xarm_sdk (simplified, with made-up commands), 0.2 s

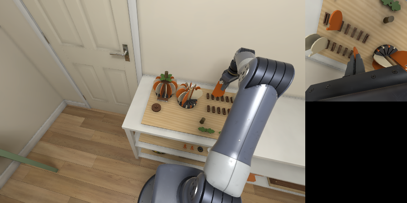R 654 -134 1010, 2 0 -100, -68 74 -1, 3. Base. Camera 15 170 1589, 60 14 -79, 22 -97 0
arm.set_servo_cartesian([654.1, -133.8, 1009.6, -179.4, 0.7, -137.3])
arm.set_gripper_position(26)
base.move(0.0, 0.0, 0.0)

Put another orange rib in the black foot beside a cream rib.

arm.set_servo_cartesian([633.6, -103.1, 1013.2, -179.4, 0.3, -118.7])
arm.set_gripper_position(3)
